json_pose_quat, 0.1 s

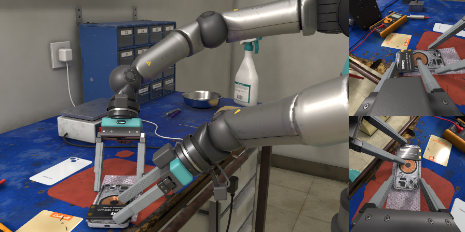R 536 -103 19, 16 55 -82, 96 -28 0, 70. L 539 -13 26, 75 -20 -62, -26 -97 0, 58. Camera 612 569 367, -26 -92 -29, -96 27 1
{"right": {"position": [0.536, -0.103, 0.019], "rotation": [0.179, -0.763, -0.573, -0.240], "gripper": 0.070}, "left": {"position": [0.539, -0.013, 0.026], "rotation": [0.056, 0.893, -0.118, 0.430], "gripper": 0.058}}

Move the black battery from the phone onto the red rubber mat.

{"right": {"position": [0.536, -0.104, 0.017], "rotation": [0.178, -0.764, -0.573, -0.239], "gripper": 0.060}, "left": {"position": [0.540, -0.013, 0.026], "gripper": 0.039}}
